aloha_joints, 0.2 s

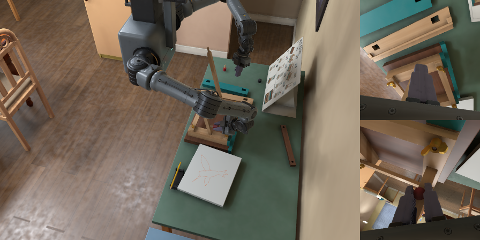R joints 89 21 -128 79 -58 53 -50, 382 -124 147, -67 31 -68, 9 -87 -49, 18. L joints 98 51 -109 113 -71 7 25, 426 226 231, -7 -15 -99, 81 -59 3, 0. Torso joints 476. Base. Camera 528 -1223 1464, -20 63 -75, 96 28 -2
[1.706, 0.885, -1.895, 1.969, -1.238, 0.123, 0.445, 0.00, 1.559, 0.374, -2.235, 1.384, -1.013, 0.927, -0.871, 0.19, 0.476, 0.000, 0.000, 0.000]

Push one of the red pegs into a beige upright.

[1.684, 0.772, -1.873, 1.955, -1.224, 0.103, 0.406, 0.00, 1.559, 0.374, -2.235, 1.383, -1.014, 0.931, -0.871, 0.00, 0.476, 0.000, 0.000, 0.000]
